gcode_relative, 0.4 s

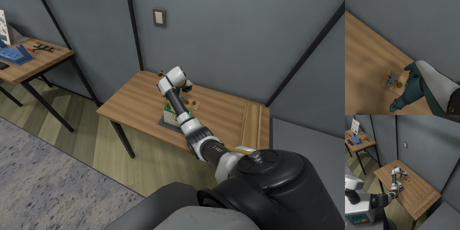R 564 -462 94, 0 0 -100, 47 -88 0, 71, tips 15 -12 123, 15 105 124, 6 43 76, -10 40 71, -21 38 64. Base. Head -34 49. Camera 76 -59 660, 52 -36 -77, -56 -83 1

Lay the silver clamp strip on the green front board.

G91 G1 X9.4 Y-9.4 Z-19.3 A0.0 B0.0 C0.0 S51.1
M100 (thumb) 0.1 16.2 0.9
M100 (index) 0.1 -14.2 1.5
M100 (ring) 0.1 0.9 -4.4
M100 (little) -0.4 0.8 -4.1
